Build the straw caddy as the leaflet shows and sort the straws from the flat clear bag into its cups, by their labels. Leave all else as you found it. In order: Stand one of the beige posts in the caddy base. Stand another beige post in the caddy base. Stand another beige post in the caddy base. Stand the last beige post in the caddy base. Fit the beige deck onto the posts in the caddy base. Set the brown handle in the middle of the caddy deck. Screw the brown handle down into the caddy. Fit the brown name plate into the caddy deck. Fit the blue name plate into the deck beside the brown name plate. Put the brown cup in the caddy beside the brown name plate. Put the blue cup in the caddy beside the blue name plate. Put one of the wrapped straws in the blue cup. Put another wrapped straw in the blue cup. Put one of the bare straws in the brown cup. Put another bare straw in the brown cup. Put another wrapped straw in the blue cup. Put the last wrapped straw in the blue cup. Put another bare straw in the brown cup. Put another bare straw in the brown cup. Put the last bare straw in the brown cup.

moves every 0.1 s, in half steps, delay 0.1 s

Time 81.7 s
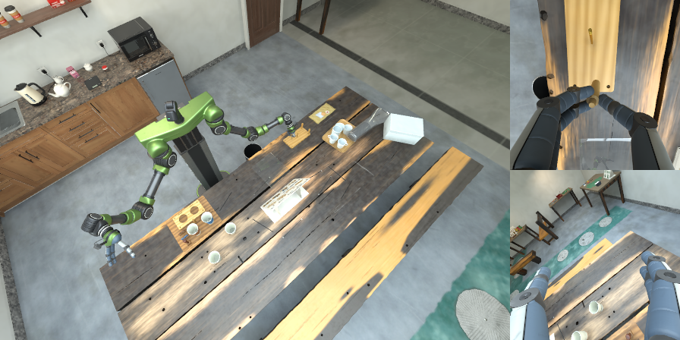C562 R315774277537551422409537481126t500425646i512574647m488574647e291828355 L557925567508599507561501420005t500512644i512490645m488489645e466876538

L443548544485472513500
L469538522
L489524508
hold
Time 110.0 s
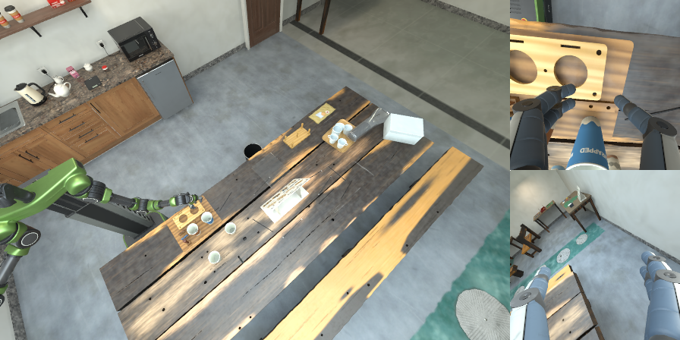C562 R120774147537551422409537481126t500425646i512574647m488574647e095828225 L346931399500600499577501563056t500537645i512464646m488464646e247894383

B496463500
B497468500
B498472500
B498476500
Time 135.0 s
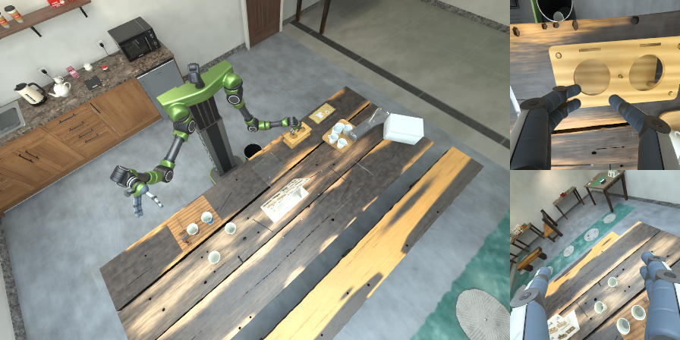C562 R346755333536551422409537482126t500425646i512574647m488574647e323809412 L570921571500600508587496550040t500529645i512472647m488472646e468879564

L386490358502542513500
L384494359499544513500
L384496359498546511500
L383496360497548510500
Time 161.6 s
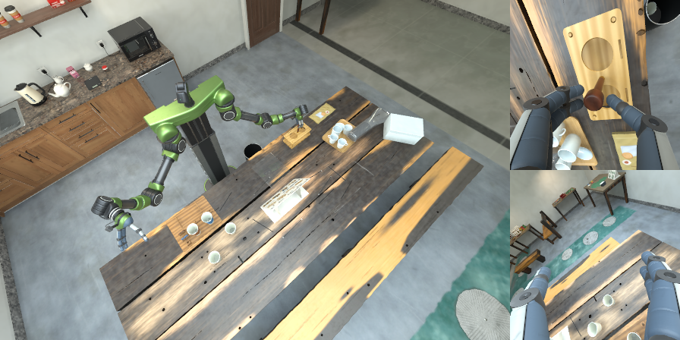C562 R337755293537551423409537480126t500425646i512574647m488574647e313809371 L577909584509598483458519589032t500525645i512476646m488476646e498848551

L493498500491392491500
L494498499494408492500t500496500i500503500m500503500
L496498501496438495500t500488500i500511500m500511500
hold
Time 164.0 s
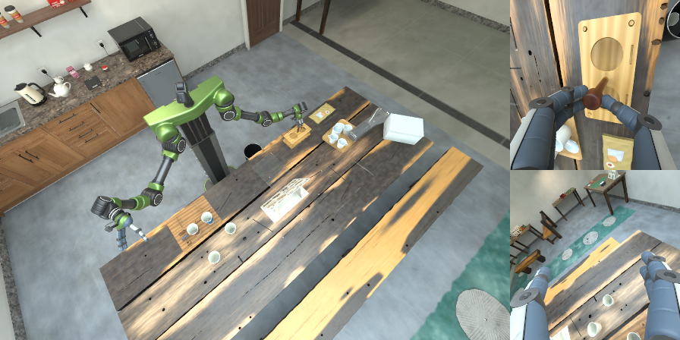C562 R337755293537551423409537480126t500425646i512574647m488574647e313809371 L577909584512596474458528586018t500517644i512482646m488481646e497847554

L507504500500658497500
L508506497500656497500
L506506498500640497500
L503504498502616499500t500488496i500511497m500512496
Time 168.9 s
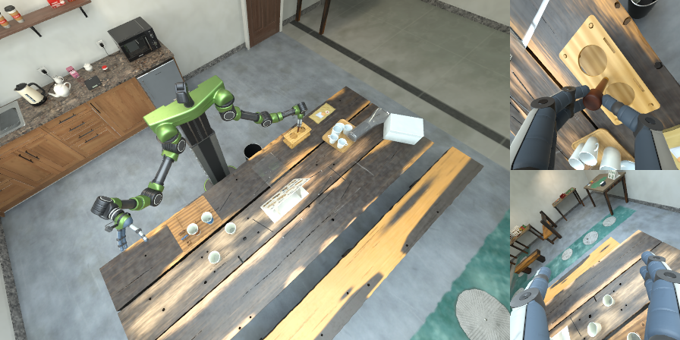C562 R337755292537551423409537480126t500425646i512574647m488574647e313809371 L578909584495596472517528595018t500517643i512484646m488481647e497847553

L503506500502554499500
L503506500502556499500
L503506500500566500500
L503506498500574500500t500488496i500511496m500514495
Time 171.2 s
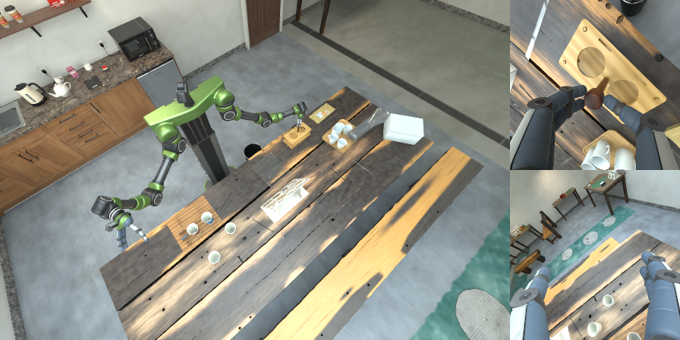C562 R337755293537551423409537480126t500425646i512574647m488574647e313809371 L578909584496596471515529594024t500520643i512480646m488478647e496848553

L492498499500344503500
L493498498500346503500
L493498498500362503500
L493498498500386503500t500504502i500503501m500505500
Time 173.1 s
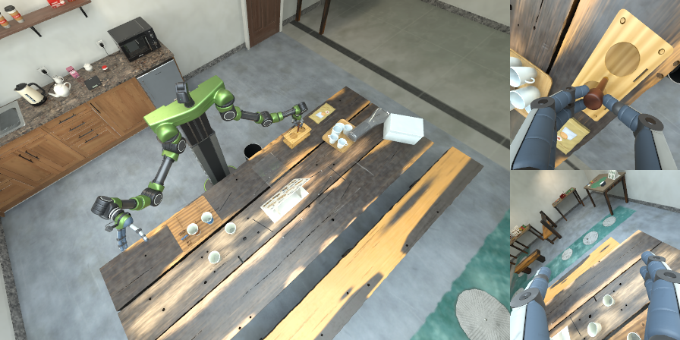C562 R337755293537551423409537480126t500425646i512574647m488574647e313809371 L577909583526596490410528533019t500518644i512483646m488482646e497847553

L500506507500568500500t500485494i500514495m500515494
L500506507500596500500t500484493i500515494m500517493
L503504508500624500500
L505504506502642499500t500484494i500516494
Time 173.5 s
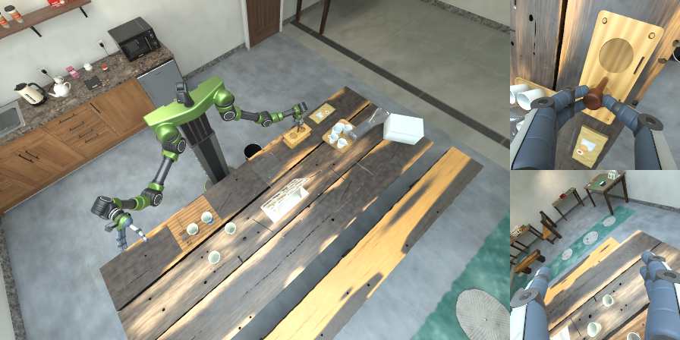C562 R337755292537551423409537480126t500425646i512574647m488574647e313809371 L577909584521596481428528564018t500518643i512483646m488482646e497847553

L506504505502652499500
L506504505503656500500
L507506502503658500500
L506506501502654499500
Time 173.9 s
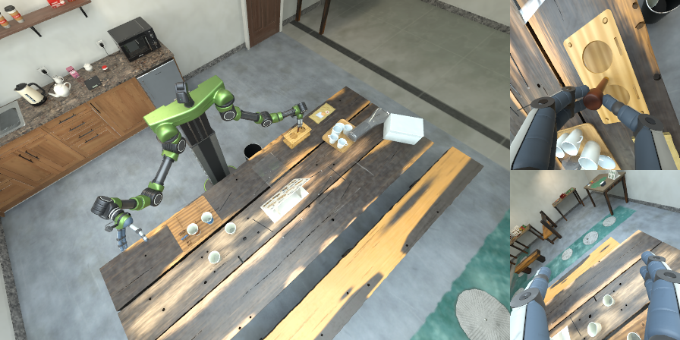C562 R337755293537551423409537480126t500425646i512574647m488574647e313809371 L578909584500596472498528596018t500518643i512484646m488482646e497847553

L506506501502638499500
L504506499500614497500t500488496i500512496m500513496
L502506499500576497500t500496499i500504499m500504499
Lt500501500i500499500m500499500
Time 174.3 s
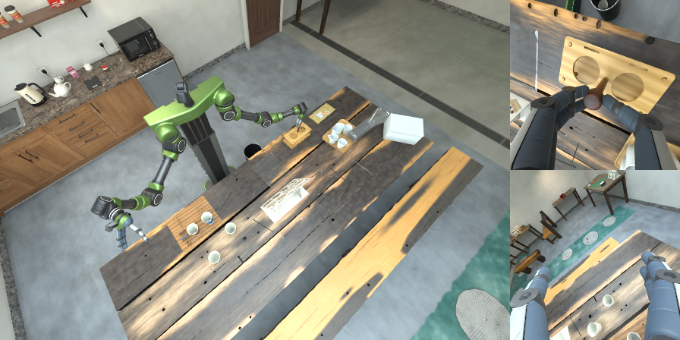C562 R337755293537551423409537480126t500425646i512574647m488574647e313809371 L578909584482596479563528573018t500518644i512483646m488482646e497848553

Lt500502500i500498500m500498500
L498506501500506500500t500503500i500497500m500497500
hold
hold
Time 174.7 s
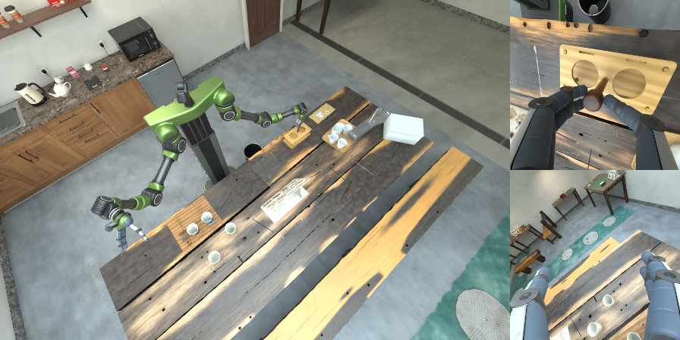C562 R337755293537551423409537480126t500425646i512574647m488574647e313809371 L578910584480596482571527565024t500521644i512480646m488479647e496848553

Li500498500m500498500
Lt500501501i500497500
Lt500502501
Lt500502501
hold
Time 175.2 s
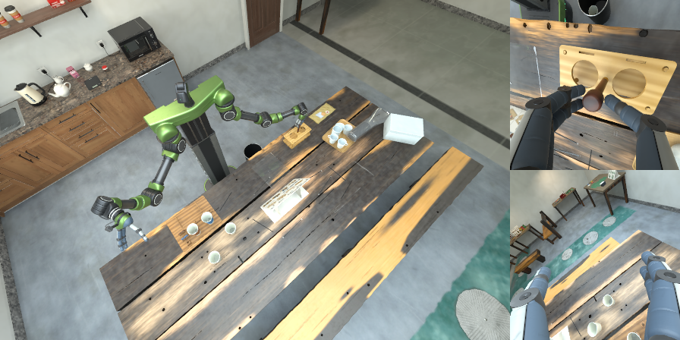C562 R337755293537551423409537480126t500425646i512574647m488574647e313809371 L578910584480596482571527565029t500523645i512477646m488477647e496848553

hold
L498494501500482500500
L497490502498462501500
L495490504497430500500t500501501
L492494503497404500500
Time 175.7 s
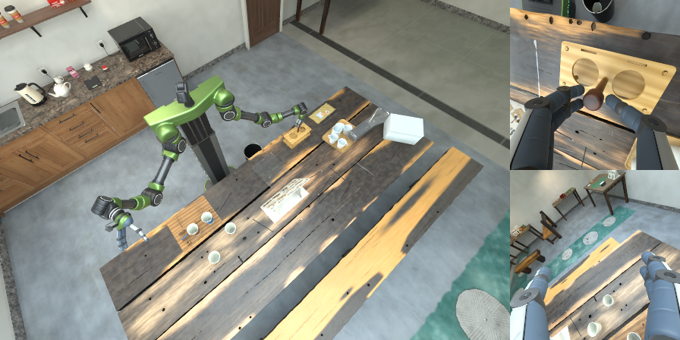C562 R337755293537551423409537480126t500425646i512574647m488574647e313809371 L579910584481596480566527570030t500524645i512477646m488477647e496848553

L492498503500376500500
L492498503501360502500
L492498503501350502500
L491498501501346502500
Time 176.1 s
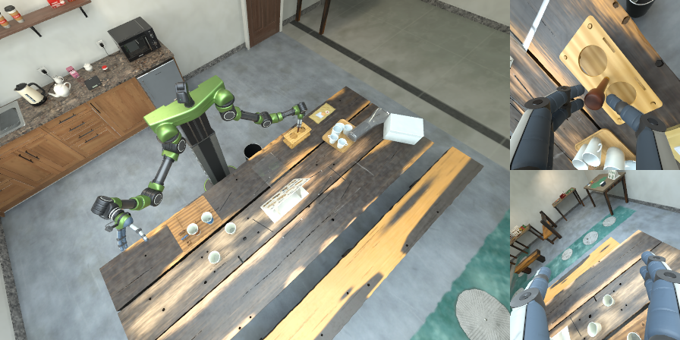C562 R337755293537551423409537480126t500425646i512574647m488574647e313809371 L578909584499596472505528596031t500525646i512477646m488477647e496848553

L490500500500344500500
L492500499501346502500
L493500498500362503500
L494498499500386503500t500495500i500504501m500505500
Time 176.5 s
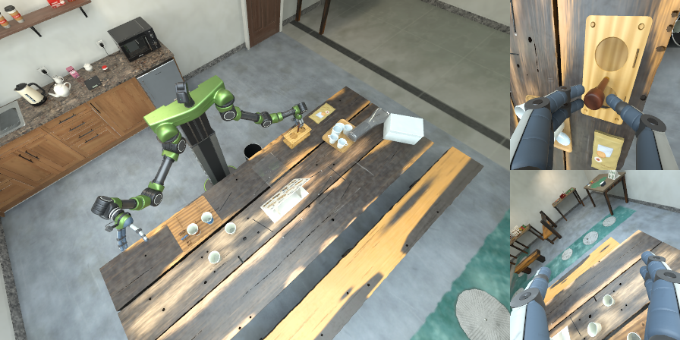C562 R337755293537551423409537480126t500425646i512574647m488574647e313809371 L577909583519596479438529573031t500525646i512477646m488477647e497848553

L494498499498426501500t500488500i500511501m500511500
Lt500494498i500504499m500505499
Lt500488495i500508496m500509496
Lt500483491i500512494m500515493
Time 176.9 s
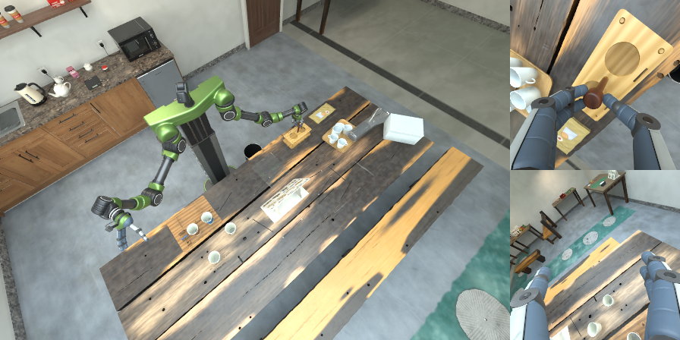C562 R337755293537551423409537480126t500425646i512574647m488574647e313809371 L577909583526596490410528533021t500519646i512481647m488480647e497847553

Lt500484493m500515494
L500496503500500500500t500487495i500511496m500514495
Lt500488496i500510497m500513496
hold
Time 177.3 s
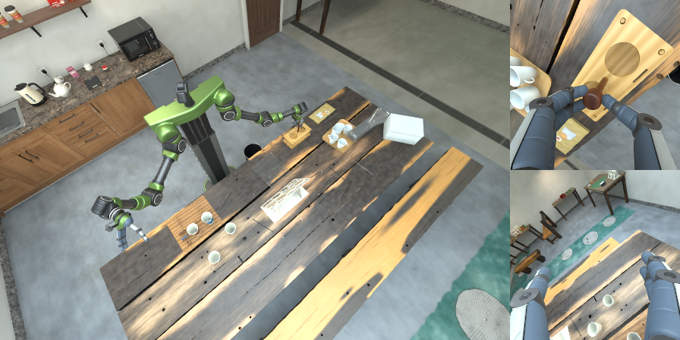C562 R337755293537551423409537480126t500425646i512574647m488574647e313809371 L577909583526596490410528532019t500517644i512482646m488481646e497847553

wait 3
L497500502
L497504502502502499500
L497504502502516499500
L498504504500536500500t500486495m500514495
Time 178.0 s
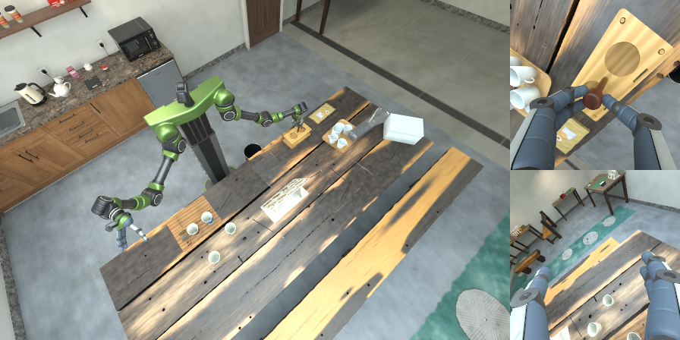C562 R337755293537551423409537480126t500425646i512574647m488574647e313809371 L577909583526596491410528533019t500518645i512482646m488481646e497847553

L499504506500568500500t500484494i500512496m500516495
L502504506500596500500t500482493i500514495m500517494
L503504508500624500500t500482492i500515495m500518493
L505504506500642500500
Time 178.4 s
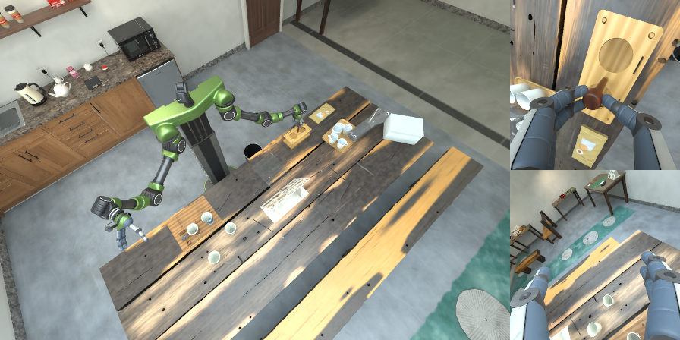C562 R337755293537551423409537480126t500425646i512574647m488574647e313809371 L577909584521596482428528564018t500517645i512482646m488481647e497847553

L505504504500652500500
L507504502502656499500
L507504500502656499500
L506504498502654499500
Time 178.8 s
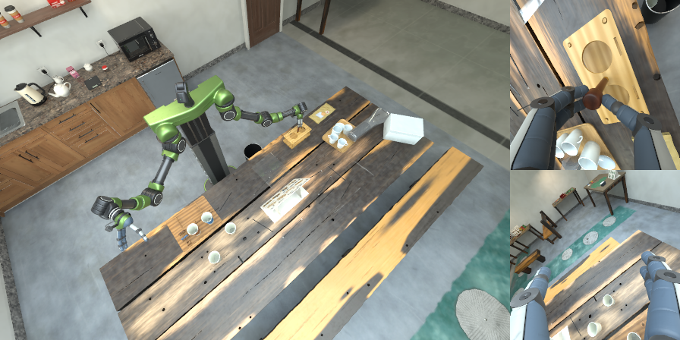C562 R337755293537551423409537480126t500425646i512574647m488574647e313809371 L578909584501596472498528596018t500517644i512483646m488482646e497847553

L505504496502638499500
L503504498502614499500t500486495i500511496m500514495
L500504497500576497500t500495499i500504499m500505499
Lt500501500i500499500m500499500
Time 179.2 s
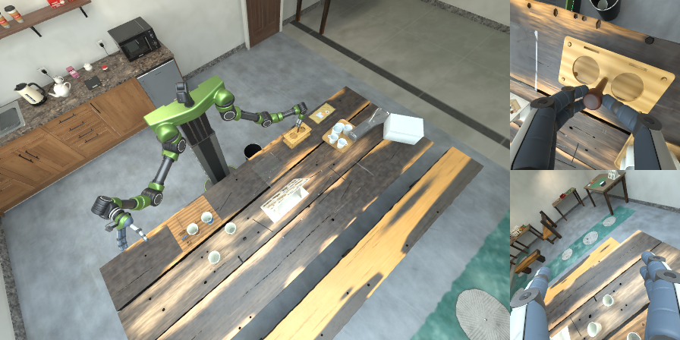C562 R337755293537551423409537480126t500425646i512574647m488574647e313809371 L579909584482596480563528573019t500518644i512483646m488482646e497848553

L497504500499516498500t500502500i500498500m500498500
Lt500503500i500497500m500497500
Li500497500m500497500
hold
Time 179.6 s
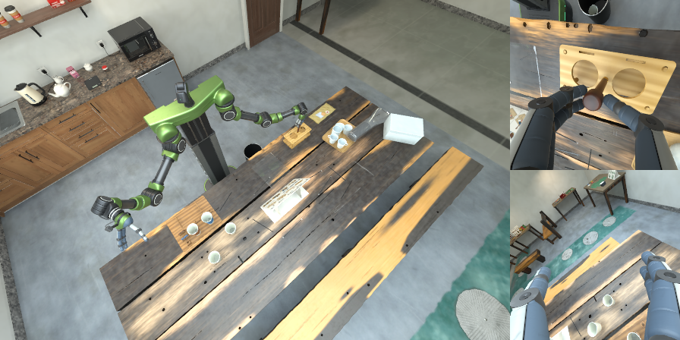C562 R337755293537551423409537480126t500425646i512574647m488574647e313809371 L579910584480596482571527565024t500521645i512480646m488479647e496848553

hold
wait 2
L498494501500484500500
L497492502498462501500
L497490502498430501500
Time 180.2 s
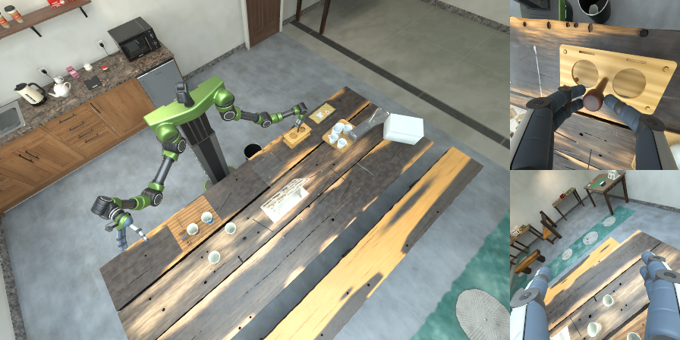C562 R337755293537551423409537480126t500425646i512574647m488574647e313809371 L578910584480596481571527565027t500522645i512478646m488477647e496848553

L492494503498404501500
L492496503501378502500
L490498503501360502500
L491500501501350502500
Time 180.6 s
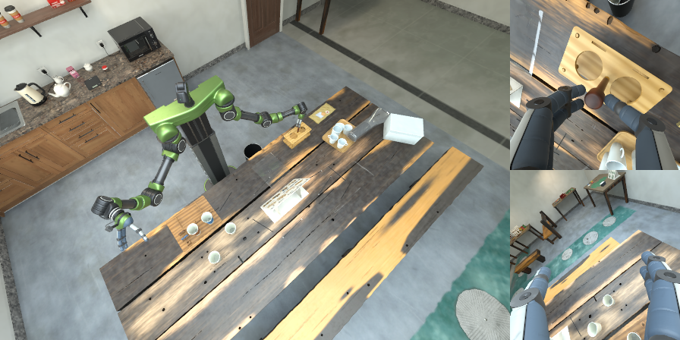C562 R337755293537551423409537480126t500425646i512574647m488574647e313809371 L578909584490596473533528590027t500522645i512478646m488477647e496848553

L490500500501346502500t500500499
L492500499501344502500
L492498499501348502500
L493498498501364502500
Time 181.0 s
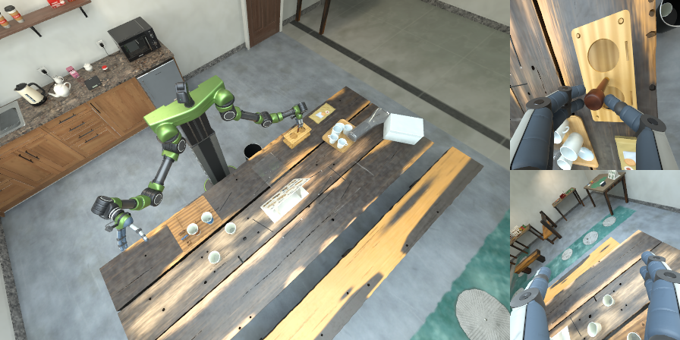C562 R337755293537551423409537480126t500425646i512574647m488574647e313809371 L577909584513596475455528585028t500522644i512478646m488477647e497848553

L494498499501386502500t500499501i500504500m500504500
L496498501501426502500t500491502i500505500m500511500
L497498502498460501500t500491501
Lt500501500i500505500m500500499
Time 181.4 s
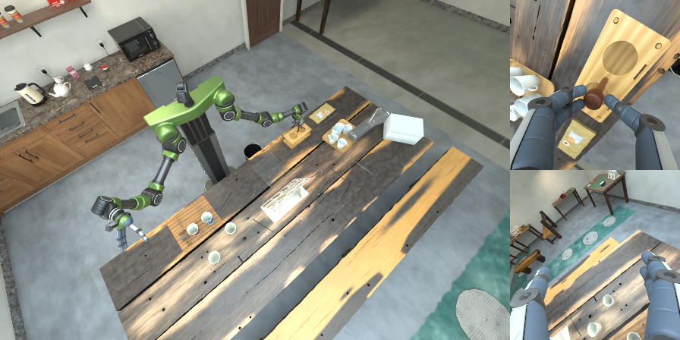C562 R337755293537551423409537480126t500425646i512574647m488574647e313809371 L577909583525596489412527538023t500520645i512481647m488480647e497847553

L498500501t500494497i500506498m500508497
L498500501500500500500t500486493i500512495m500515494
Lt500479490i500516493m500519492
Lt500486494i500511496m500514495
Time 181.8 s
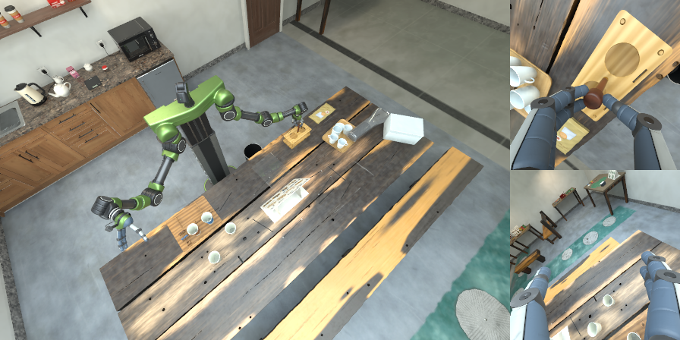C562 R337755293537551423409537480126t500425646i512574647m488574647e313809371 L577909583526596490409527532019t500518645i512483646m488481647e498847553

Lt500487495i500510496
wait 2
L497502502
L498506504499502498500
L498506504499516498500
L499506506499536498500t500485494i500512496m500515494
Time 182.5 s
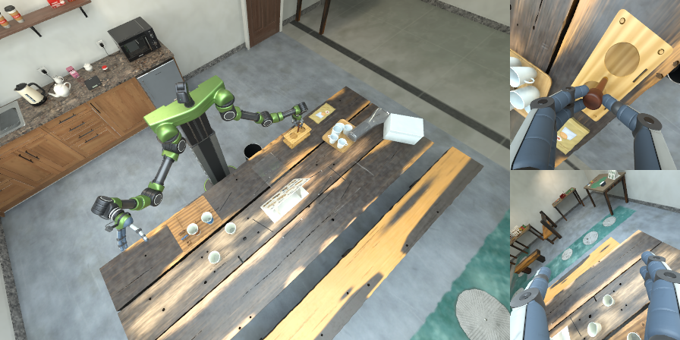C562 R337755293537551423409537480126t500425646i512574647m488574647e313809371 L577909583526596490410528533018t500517644i512483646m488481647e498847553

L500506507502568499500t500483493i500514495m500517493
L503506508502596499500t500482492i500515494m500519492
L503506508502624499500m500519493
L505506506500642500500
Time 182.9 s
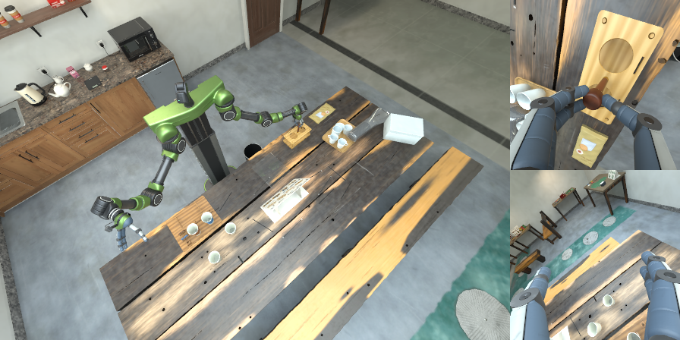C562 R337755292537551423409537480126t500425646i512574647m488574647e313809371 L577909584521596482428528564018t500517644i512483646m488481647e497847553

L506506505500652500500
L508506504502656499500
L508506501502658499500
L507506500502656499500
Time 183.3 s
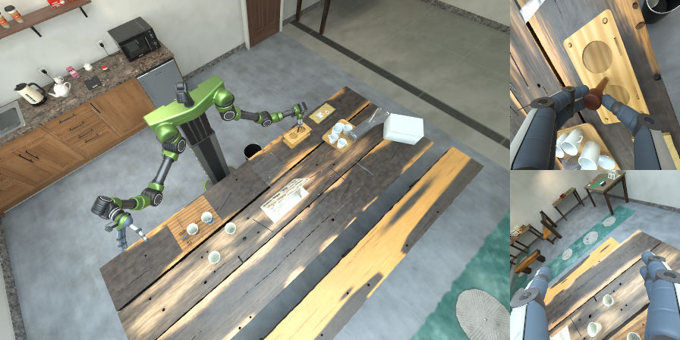C562 R337755293537551423409537480126t500425646i512574647m488574647e313809371 L578909584501596471498529596018t500517644i512483646m488481647e497847554

L506506498502640499500
L503506498502616499500t500486495i500511496m500514495
L500506497500576497500t500495499i500504499m500505499
L499506498t500501500i500499500m500499500
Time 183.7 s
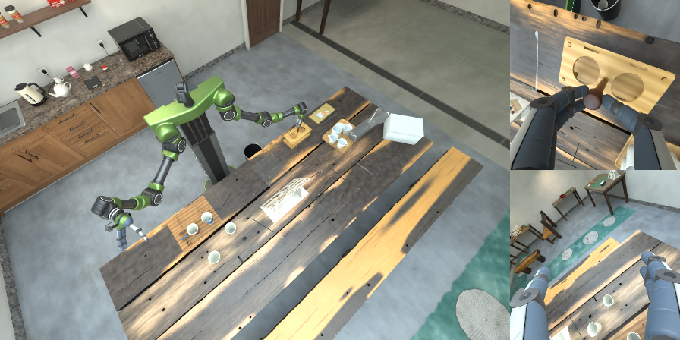C562 R337755293537551423409537480126t500425646i512574647m488574647e313809371 L578909584483596478559528576018t500517644i512483646m488481647e497847553

Lt500502500i500498500m500498500
Lt500503500i500497500m500497500
hold
Li500498500
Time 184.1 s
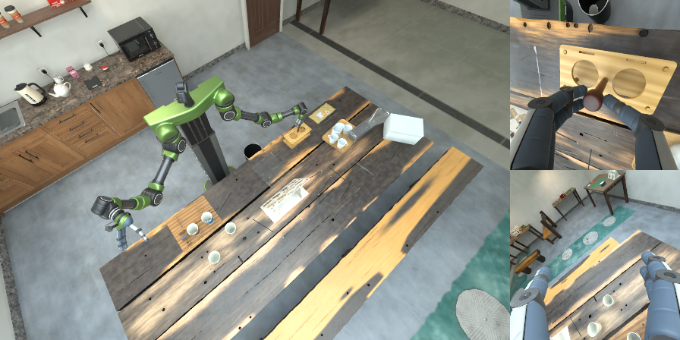C562 R337755293537551423409537480126t500425646i512574647m488574647e313809371 L578910584480596481571527565024t500520644i512481646m488479647e496848553

hold
hold
L498498501t500500499
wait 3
L498494501500484500500
L497490502501464502500
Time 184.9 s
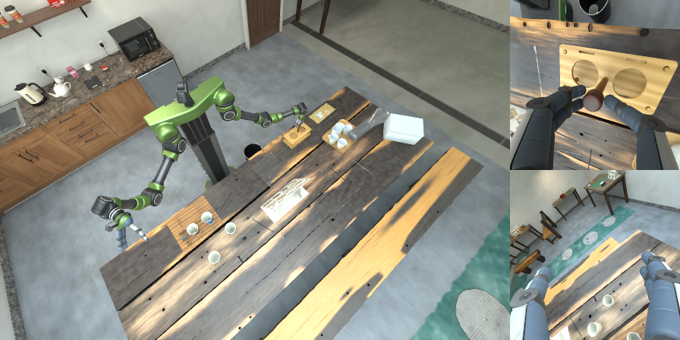C562 R337755293537551423409537480126t500425646i512574647m488574647e313809371 L579910584480596481571528565026t500522644i512479646m488478647e496848553

L495490504501432502500
L492494503501404502500t500500501m500499500
L492498503500376500500i500499500
L492498503500360500500t500500501
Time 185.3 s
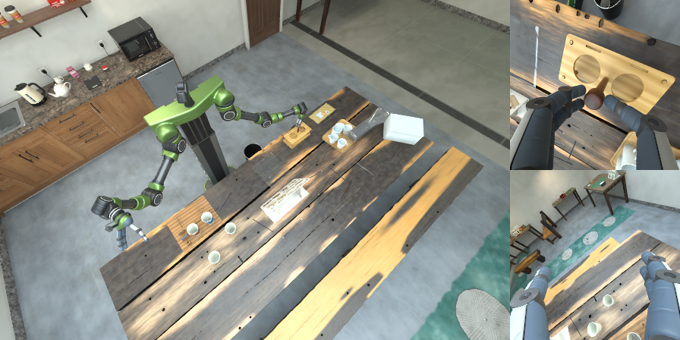C562 R337755293537551423409537480126t500425646i512574647m488574647e313809371 L578909584484596477555528579026t500522644i512479646m488477647e496848553

L491498501500350500500
L491498501500346500500
L490500500501344502500
L492500499501346502500
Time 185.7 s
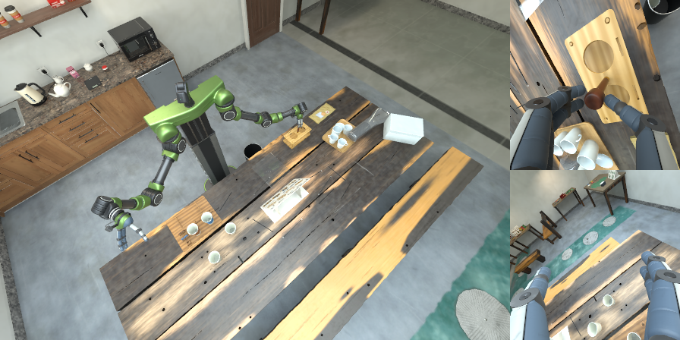C562 R337755293537551423409537480126t500425646i512574647m488574647e313809371 L578909584508596473475528593028t500522645i512478646m488477647e497848553

L493500498501362502500
L494498499501386502500t500498501i500503501m500505500
L496498501501426502500t500494501i500507501m500508500
Lt500496499i500504499m500505498
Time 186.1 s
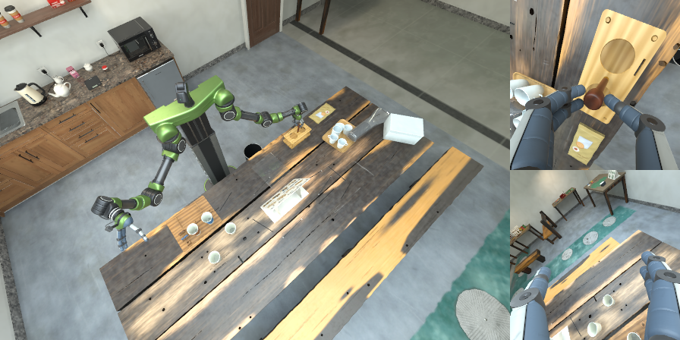C562 R337755293537551423409537480126t500425646i512574647m488574647e313809371 L577909583525596487417528548027t500522645i512478646m488477647e497847553

Lt500489495i500509496m500510496
Lt500483492i500513494m500515494
hold
L497496502499500498500i500513496m500515495
